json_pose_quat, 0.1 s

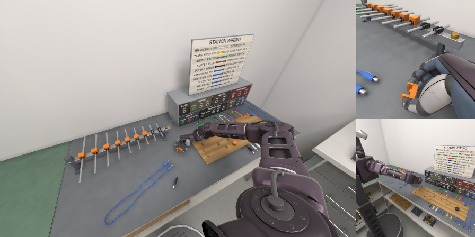R 451 -230 882, -24 56 -79, 92 40 0, 22, tips 13 23 104, 20 56 105, 5 57 106, -8 34 52, -18 33 47. Base. Head -28 42. Camera 125 -43 1456, 65 -35 -67, -47 -88 0
{"arm": {"position": [0.451, -0.230, 0.882], "rotation": [0.270, -0.519, -0.792, -0.177], "gripper": 0.022, "thumb": [0.013, 0.023, 0.104], "index": [0.020, 0.056, 0.105], "middle": [0.005, 0.057, 0.106], "ring": [-0.008, 0.034, 0.052], "little": [-0.018, 0.033, 0.047]}, "base": [0.000, 0.000, 0.000], "head": [-0.490, 0.734]}

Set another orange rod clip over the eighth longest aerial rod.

{"arm": {"position": [0.449, -0.230, 0.908], "rotation": [0.233, -0.516, -0.811, -0.148], "gripper": 0.007, "thumb": [0.013, 0.034, 0.101], "index": [0.020, 0.051, 0.103], "middle": [0.005, 0.051, 0.104], "ring": [-0.008, 0.034, 0.051], "little": [-0.018, 0.033, 0.046]}, "head": [-0.487, 0.734]}
